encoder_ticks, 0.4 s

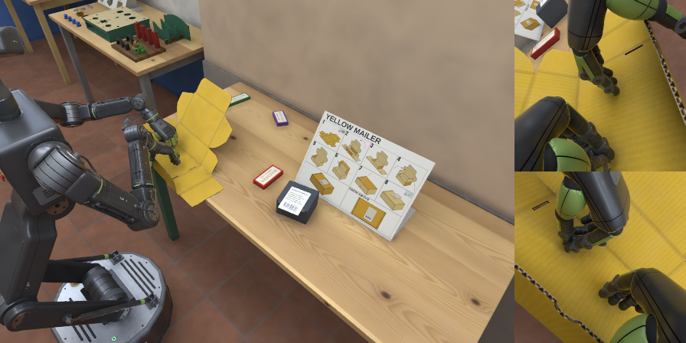R joints 26 9 -46 113 4 -104 45, 408 -23 832, -14 -2 -99, 99 5 -14, 95, tips 15 -12 123, 21 99 126, 4 98 125, -13 98 122, -28 98 106. L joints 43 27 -48 88 69 -69 -38, 489 66 817, 3 -1 -100, -24 97 -1, 0, tips 13 -45 124, 21 -51 126, 4 -52 124, -12 -51 122, -27 -53 110. Torso joints 418. Base. Camera -73 -1050 1808, 51 51 -69, 71 -71 0
2339,2146,1521,3339,2094,862,2560,95,15,-12,123,21,99,126,4,98,125,-13,98,122,-28,98,106,2533,2360,1500,3052,2833,1265,1621,0,13,-45,124,21,-51,126,4,-52,124,-12,-51,122,-27,-53,110,418,0,0,2048

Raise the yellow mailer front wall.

2338,2175,1487,3322,2109,902,2599,94,15,-11,124,21,99,126,4,98,126,-13,94,122,-28,98,105,2527,2359,1495,3043,2828,1267,1615,0,17,-58,118,20,-43,122,4,-50,124,-12,-52,122,-27,-53,110,417,0,0,2048
